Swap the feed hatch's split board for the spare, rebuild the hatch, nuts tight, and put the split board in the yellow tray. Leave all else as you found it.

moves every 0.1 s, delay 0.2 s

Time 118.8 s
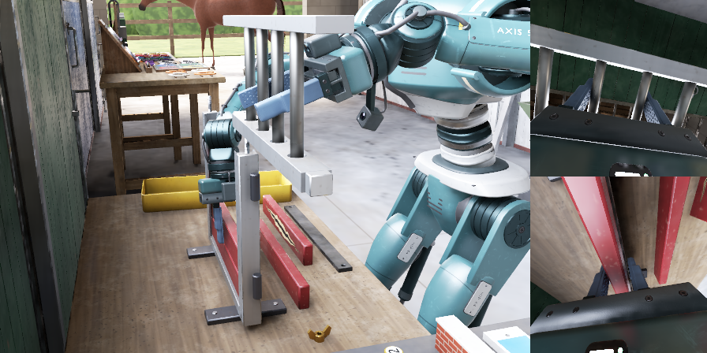C517 R484614503507597476597500526034e503541585 L496528407409534477524500403080e621517411

R500476500
R504462502500501501507e492477508
R515462508501501501500
R529473515503500501500
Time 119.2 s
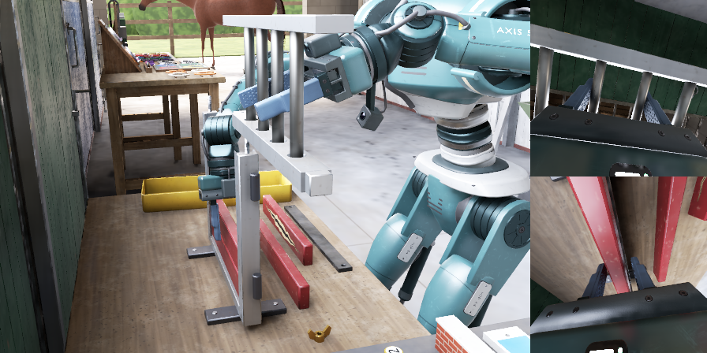C517 R484610503507597476597500526044e502539586 L496528407409534477524500403080e621517411

R541489520504499501500
R547506523505500501500
R544525522506500501500e501507509
R534532517505500500500e502510502
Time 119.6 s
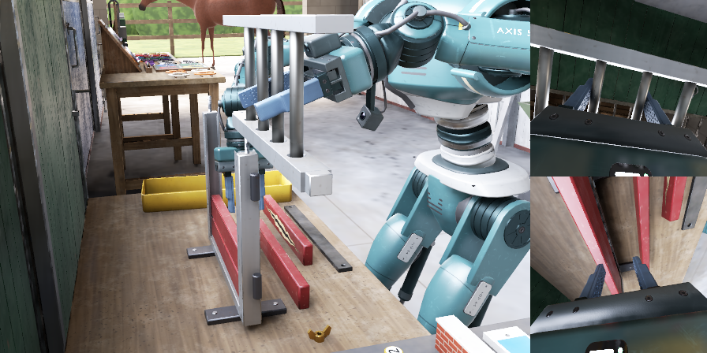C517 R494599508505598480597501526049e500531593 L496528407409534477524500403080e621517411

R519522510
R507507504501500500500
hold
hold
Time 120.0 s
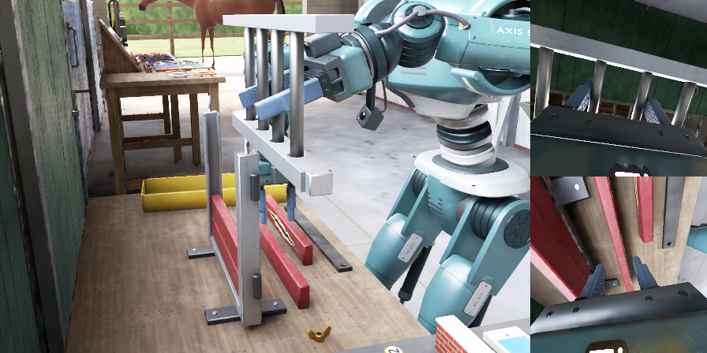C517 R508609515504599486597500525049e500534596 L496528407409534477524500403080e621517411

hold
hold
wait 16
R500520501
R500539501
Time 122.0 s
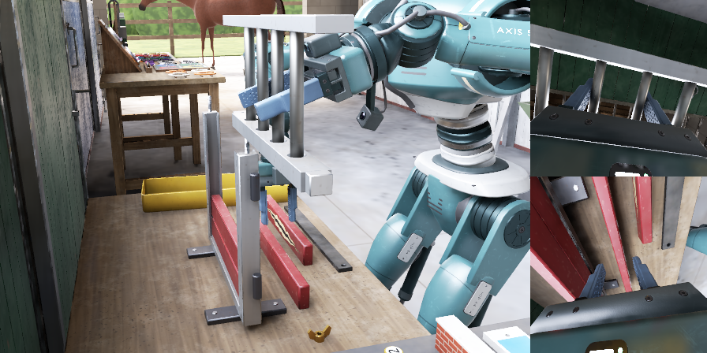C517 R509609515504599487597500525049e500534596 L496528407409534477524500403080e621517411

R501546501
R500540500
R500536501
R501531501
